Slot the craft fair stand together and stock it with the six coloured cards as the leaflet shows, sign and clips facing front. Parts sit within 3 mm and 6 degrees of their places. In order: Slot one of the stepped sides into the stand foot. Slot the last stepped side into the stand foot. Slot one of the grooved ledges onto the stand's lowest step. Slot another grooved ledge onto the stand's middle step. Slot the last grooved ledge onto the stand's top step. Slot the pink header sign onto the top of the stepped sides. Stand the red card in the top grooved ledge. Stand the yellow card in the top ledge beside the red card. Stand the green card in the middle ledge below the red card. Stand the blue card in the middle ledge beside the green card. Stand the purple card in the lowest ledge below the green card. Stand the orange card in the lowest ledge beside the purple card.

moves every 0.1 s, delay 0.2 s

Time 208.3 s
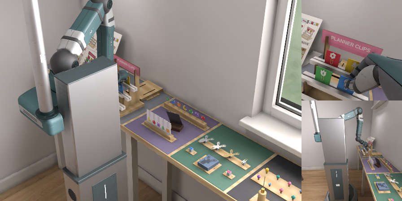C532 R454815788485588545578483560000t515539624i516556626m506544572e442687746

R500502500
R500503500
R500503500
R500503500
R501503500
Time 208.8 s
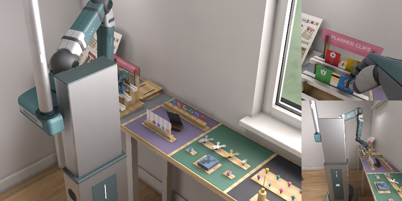C532 R454816788485588545578483560000t515539624i516556626m506544572e443687746

hold
hold
hold
R500501500
R500502500
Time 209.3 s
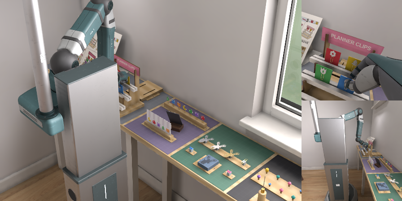C532 R455817788485588545578483560000t515539624i516556626m506544572e443689747

R500502500
R500502500501500499500
R500503500504500498500
R501503500506500497500
